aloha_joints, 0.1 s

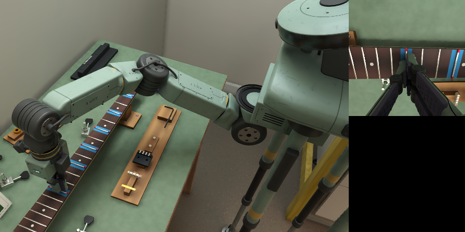R joints -13 114 -88 65 -69 102 78, 625 448 1017, 0 0 -100, 5 -100 0, 0. Torso joints 607. Base. Camera 235 775 1750, 21 -67 -71, -92 -38 9
[-0.228, 1.998, -1.531, 1.133, -1.196, 1.783, 1.361, 0.00, 0.607, 0.000, 0.000, 0.000]

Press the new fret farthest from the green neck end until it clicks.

[-0.127, 2.017, -1.493, 1.233, -1.168, 1.783, 1.372, 0.00, 0.607, 0.000, 0.000, 0.000]
